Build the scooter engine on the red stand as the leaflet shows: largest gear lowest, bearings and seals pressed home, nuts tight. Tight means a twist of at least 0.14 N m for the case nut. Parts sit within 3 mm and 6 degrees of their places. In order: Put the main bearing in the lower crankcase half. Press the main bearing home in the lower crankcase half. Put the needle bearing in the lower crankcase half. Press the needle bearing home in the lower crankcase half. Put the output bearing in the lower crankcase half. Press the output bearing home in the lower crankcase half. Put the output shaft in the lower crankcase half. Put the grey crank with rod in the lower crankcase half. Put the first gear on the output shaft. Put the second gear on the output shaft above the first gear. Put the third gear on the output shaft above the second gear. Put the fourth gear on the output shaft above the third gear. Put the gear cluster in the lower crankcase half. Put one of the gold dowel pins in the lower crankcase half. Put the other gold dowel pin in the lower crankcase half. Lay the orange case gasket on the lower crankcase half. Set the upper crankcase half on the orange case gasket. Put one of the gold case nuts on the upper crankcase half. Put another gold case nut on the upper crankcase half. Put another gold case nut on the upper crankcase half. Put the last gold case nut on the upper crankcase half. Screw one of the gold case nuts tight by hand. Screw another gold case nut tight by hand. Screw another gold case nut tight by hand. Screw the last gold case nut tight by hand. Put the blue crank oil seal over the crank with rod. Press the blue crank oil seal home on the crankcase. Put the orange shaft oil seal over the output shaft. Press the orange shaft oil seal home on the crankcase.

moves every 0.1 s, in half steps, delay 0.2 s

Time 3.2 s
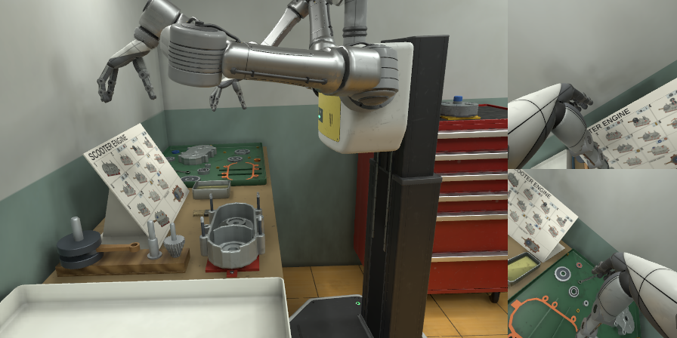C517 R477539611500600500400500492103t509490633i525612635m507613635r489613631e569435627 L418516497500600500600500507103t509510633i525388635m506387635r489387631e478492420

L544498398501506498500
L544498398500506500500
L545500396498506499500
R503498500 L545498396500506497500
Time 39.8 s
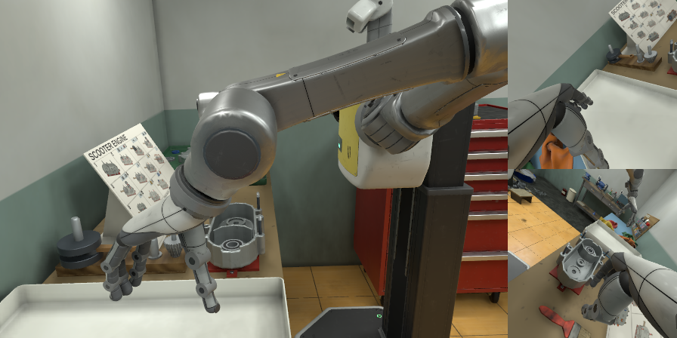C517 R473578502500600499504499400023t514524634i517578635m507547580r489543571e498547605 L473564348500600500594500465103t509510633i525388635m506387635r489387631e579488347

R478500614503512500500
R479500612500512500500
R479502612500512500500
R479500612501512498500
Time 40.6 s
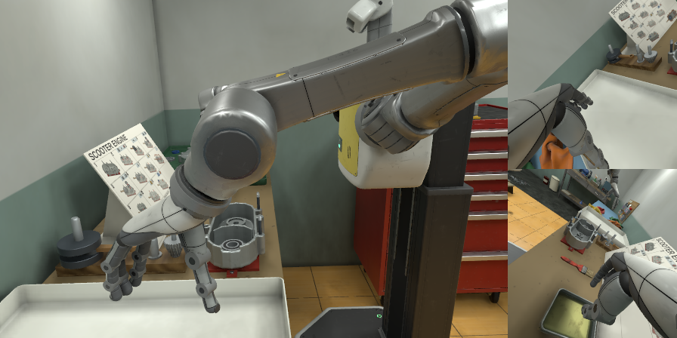C517 R463578552501600499485499401023t514524634i517578635m507547580r489543571e529538635 L473564347500600500594500465103t509510633i525388635m506387635r489387631e579488347

R479500612500512500500
R479500612501512498500
R479500612503512500500
R479500612503512500500
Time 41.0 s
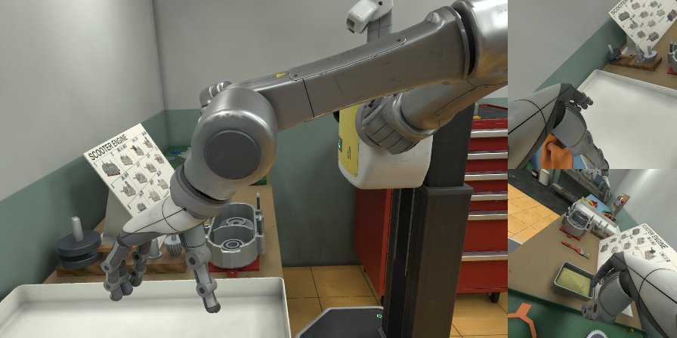C517 R459579576501600499476499403023t514524634i517578635m507547580r489543571e539532641 L473564348500600500594500465103t509510633i525388635m506387635r489387631e579488347

R479500612501512498500
R481500610500512500500
R481500610502512501500
R481502608503514500500
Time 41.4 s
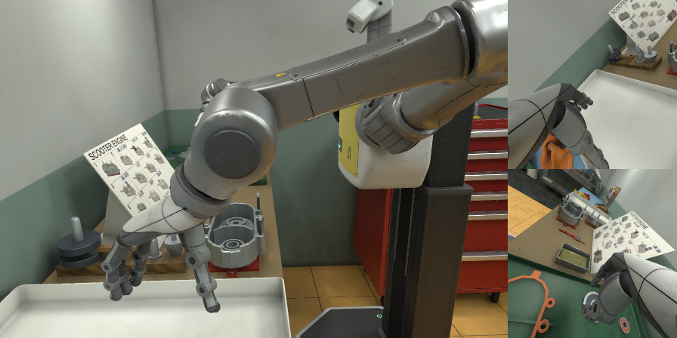C517 R454579599501600499468499405023t514524634i517578635m507547580r489543571e543531643 L473564348500600500594500465103t509510633i525388635m506387635r489387631e579488347

R481502598503520500500e500496500
R482508593501520498500e498496499
R484520592503516500500
R486538583502510501500
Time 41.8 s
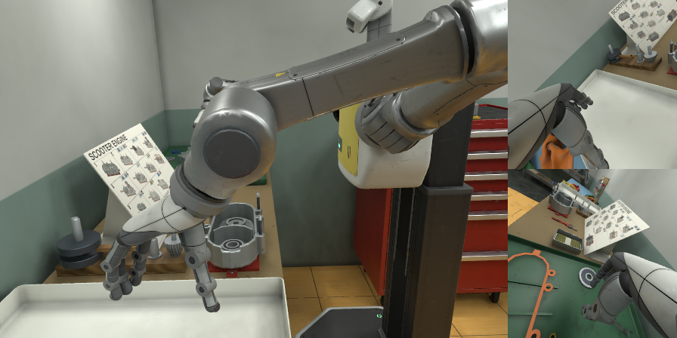C517 R450580621501600499456499410023t514524634i517578635m507547580r489543571e544530643 L473563348500600500594500465103t509510633i525388635m506387635r489387631e579488347

R489554562502506501500
R493560539503506500500
R498556517
R500546506502504501500
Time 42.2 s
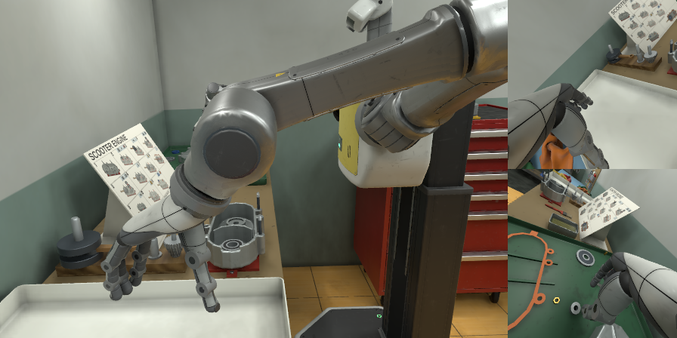C517 R447590635501600499451500413023t514524634i517578635m507547580r489543571e541535641 L473563348500600500594500465103t509510633i525388635m506387635r489387631e579488347

R502534501
R503520500500502500500
hold
hold
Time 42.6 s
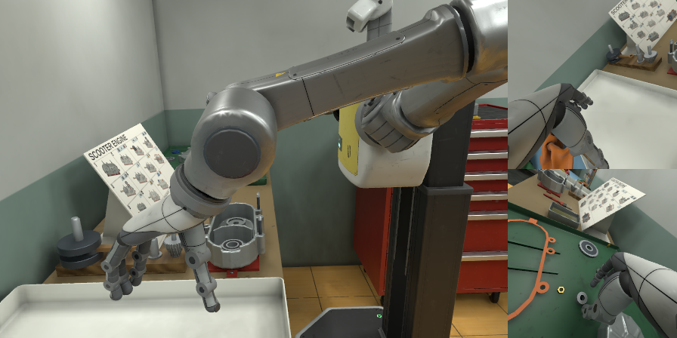C517 R447598636501600499449500414023t514524634i517578635m507547580r489543571e541539641 L473563348500600500594500465103t509510633i525388635m506387635r489387631e579487347

R501498498
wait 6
R503498497
hold
hold
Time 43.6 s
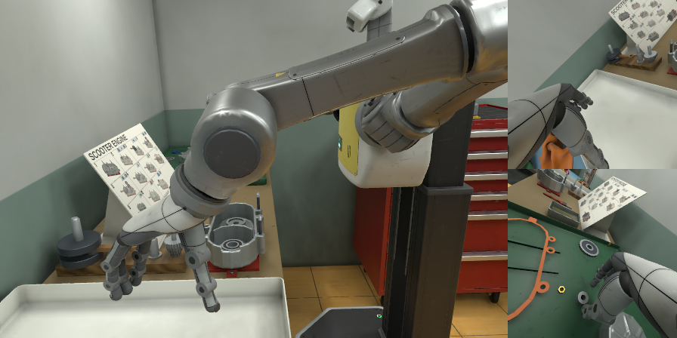C517 R447598635501600499449500414023t514524634i517578635m507547580r489543571e541539641 L473563348500600500594500465103t509510633i525388635m506387635r489387631e579487347

hold
R504512498502500501500
R504524498
R504528498500500503500
R503522500
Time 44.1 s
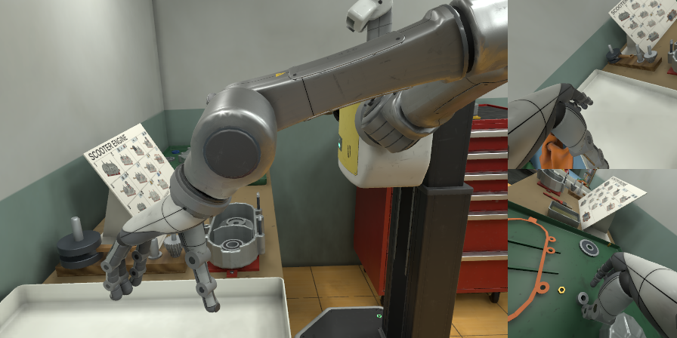C517 R447599635501600500449500414023t514524634i517578635m507547580r489543571e541540641 L473563348500600500594500465103t509510633i525388635m506387635r489387631e579487347

R503518500
R502512501t500501500i500499500
R502506501t501504500i500496500
hold
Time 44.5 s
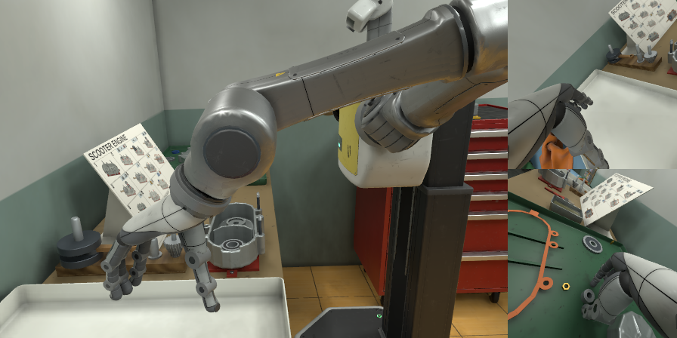C517 R448604635500600500449500414023t514524634i517578635m507547580r489543571e542542641 L473563348500600500594500465103t509510633i525388635m506387635r489387631e579487347

Rt501503500i500496500
Rt500503500i499496500
Ri499496500
Rt500503500i500496500
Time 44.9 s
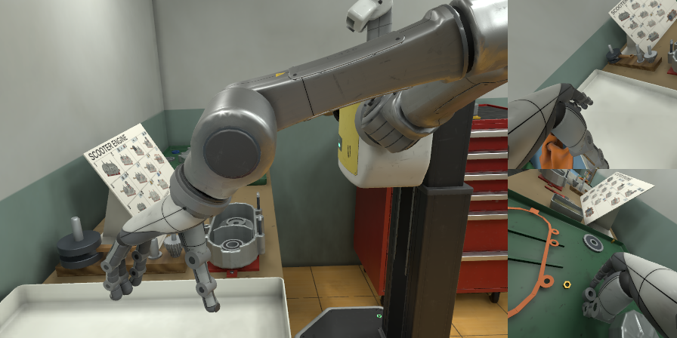C517 R448605635500600500449500414017t515528634i517574635m507547580r489543571e542543641 L473563348500600500594500465103t509510633i525388635m506387635r489387631e579487347

Rt500503500i500495500
Ri500495500
Ri501497499
Rt501511497i502490496m500500498r500500498
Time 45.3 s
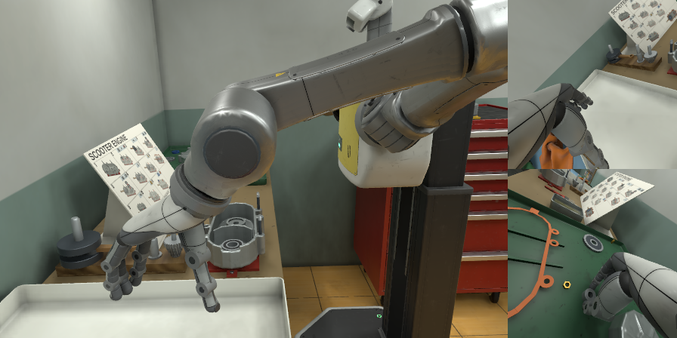C517 R448605635500600500449500414012t515530634i516570636m507547580r489543571e541543641 L473563348500600500594500465103t509510633i525388635m506387635r489387631e579487347

R501496498t502519495i503483494m500500496r500500497
R504480493500498500500t502521494i503482494r500500497
R506460487500496500500t502521494i503482494m500500497r500500497e502478504
R511440469500488500500t502520494i503481494m500500497r500500497e500466506
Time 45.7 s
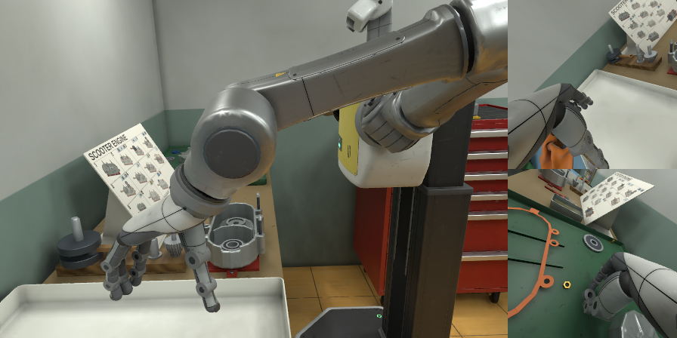C517 R448605635500600500449500414010t515531634i517568635m507548577r489544569e542542641 L473563348500600500594500465103t509510633i525388635m506387635r489387631e579487347

R515430449500482500500t502520493m500500497r500500497
R516426429500480500500t502520493m500500497r500500497
R520430416500482500500t502519494m500500497r500501497
R523446406500484500500t502519494i502480493m500500497r500501497
